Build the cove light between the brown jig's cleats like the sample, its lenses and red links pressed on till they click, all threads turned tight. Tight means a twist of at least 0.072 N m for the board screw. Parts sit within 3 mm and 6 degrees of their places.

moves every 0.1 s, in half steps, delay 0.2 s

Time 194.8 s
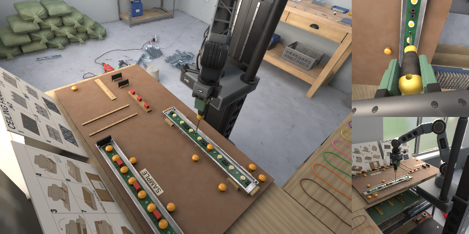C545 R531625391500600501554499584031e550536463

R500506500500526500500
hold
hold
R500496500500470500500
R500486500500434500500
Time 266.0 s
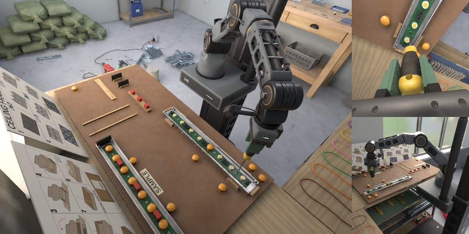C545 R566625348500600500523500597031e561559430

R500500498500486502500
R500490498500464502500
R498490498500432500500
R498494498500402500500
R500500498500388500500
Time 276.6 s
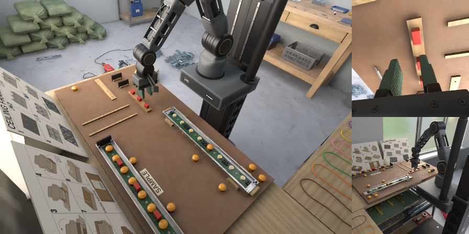C545 R477655435501600501423501436032e523542467

hold
hold
hold
R500514500
R500528500
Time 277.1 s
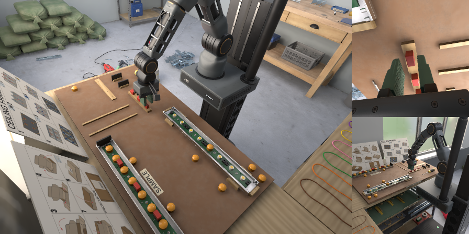C545 R479658428501600500423501436026e522544463

R500528500
R500520500
hold
hold
R500500500500500498475
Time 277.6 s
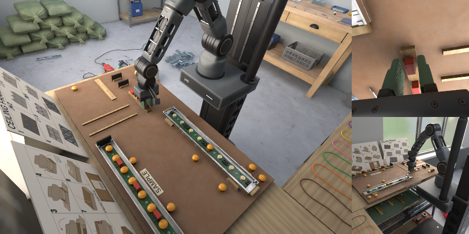C545 R479664428501600500423501436026e519547460

hold
hold
hold
hold
hold
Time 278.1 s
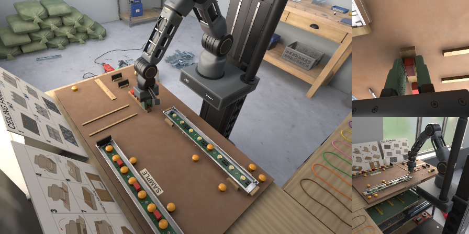C545 R479664428502600500423501436016e519547460

hold
hold
R500490500
R502480498
R520472484
R541468466
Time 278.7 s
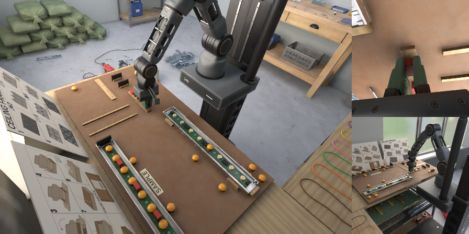C545 R479662428502600500423501436013e520547461

R565470444
R581474429
R589480424
R591484422
R591486422
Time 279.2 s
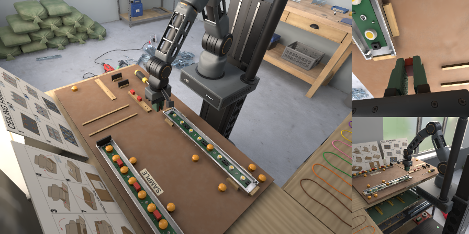C545 R491655417501600501423501436013e529543459

R591488422
R591490420
R591494420
R591496420
R591498420
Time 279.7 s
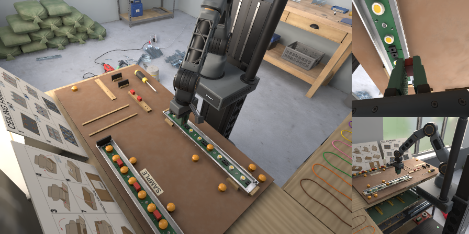C545 R516651395501600501423501436013e540543451

R591500422
R591504422
R591508420
R589512422
R574516434
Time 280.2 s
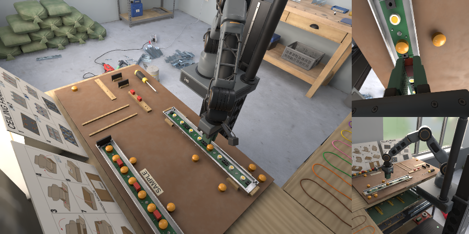C545 R540651374500600501423501436013e550549440

R554520453
R528514474
R509506491
R500500500
hold
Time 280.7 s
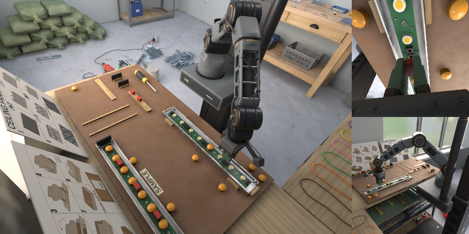C545 R558655358501600501423501436013e558559430

R500502500
R500516500
R500528500
R500528500
R500520500
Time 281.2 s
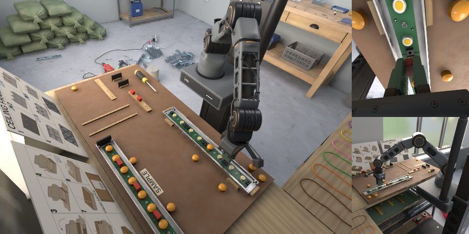C545 R558657358501600501423501436013e558560429

R500516500
R498516500
R500518500
R500524500
R500526500
